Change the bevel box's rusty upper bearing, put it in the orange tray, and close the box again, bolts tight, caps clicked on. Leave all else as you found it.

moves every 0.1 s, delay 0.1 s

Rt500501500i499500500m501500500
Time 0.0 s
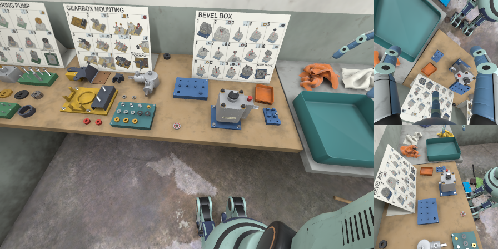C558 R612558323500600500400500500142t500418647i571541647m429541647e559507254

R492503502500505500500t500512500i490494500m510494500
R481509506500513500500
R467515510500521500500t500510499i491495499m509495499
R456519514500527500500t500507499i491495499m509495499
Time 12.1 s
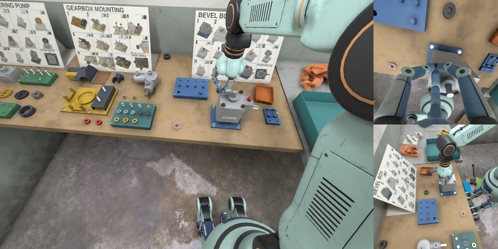C558 R535605355500600500594500466006t500489646i509506646m490505646e546515272

R500500500500476500500m523489484
R500500500500476500500i479486484
R500500500500476500500
R500500500500477500500
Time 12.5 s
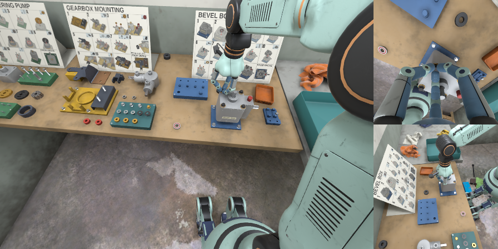C558 R535605355500600500600500502006t500489646i509506646m490505646e546515272

R500500500500486500500
hold
hold
R500499500500477500500t500516490i480486485m522489485
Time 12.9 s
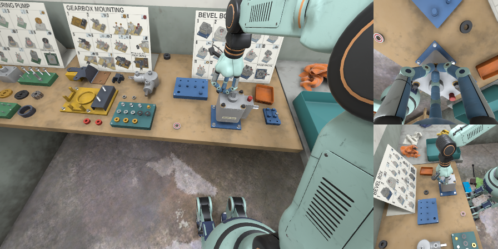C558 R535605355500600500599500515006t500489646i509506646m490505646e546515272

R500499500500454500500t500515492i482487487m520490487
R500499500500445500500t500514492i483488488m519491488
R500499500500445500500t500513493i484488489m518492489
R500499500500445500500m517492489
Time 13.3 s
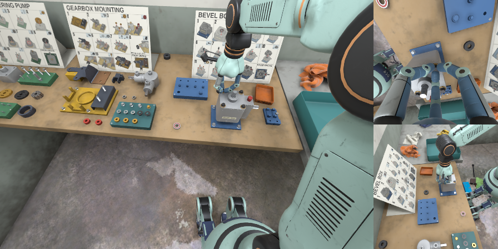C558 R535604355500600500563500578006t500489646i510506646m490505646e546515272

R500500500500445500500i485489489
R500500500500445500500t500511494i486490491m515493491
R500499500500445500500
R500499500500445500500
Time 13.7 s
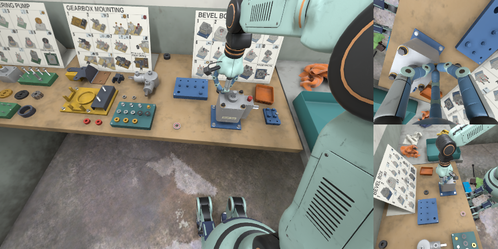C558 R535604355500600500485500599006t500489646i510506646m490505646e546515272

R500500500500445500500t500512494
R500500500500445499500
R500499500500445499500
R500500500500445500500
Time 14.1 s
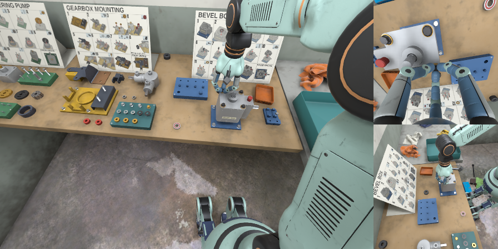C558 R535604355500600500417500556006t500489646i510506646m490505646e546515272

R500500500500445500500
R500500500500445500500
R500500500500445500500
R500500500500446500500
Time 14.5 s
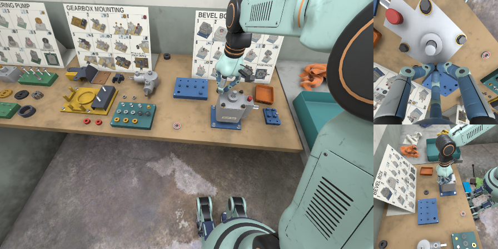C558 R535604355500600500402500478006t500489646i510506646m490505646e546515273

R500499500501445500500
R500500500501446500500
R500500500500444500500
R500500500500445500500
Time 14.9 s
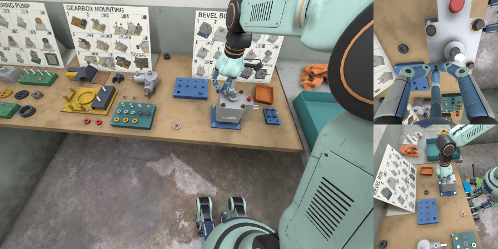C558 R535604355500600500450500413006t500489646i510506646m490505646e546515273

R500500500500449500500
R500500500500468500500
R500500500500489500500
hold
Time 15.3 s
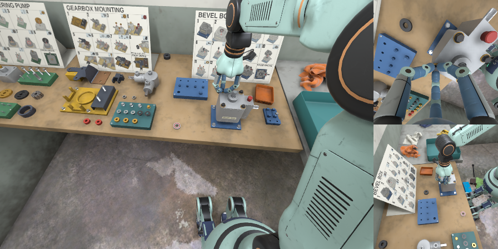C558 R535604355500600499497499400006t500489646i510506646m490505646e546515273

Ri486489490
Rt500509496i489492493m511494494
R500499500500502500500t500503499i496497498m504498498
R500498500500507500500t500499500i501501500m499501500
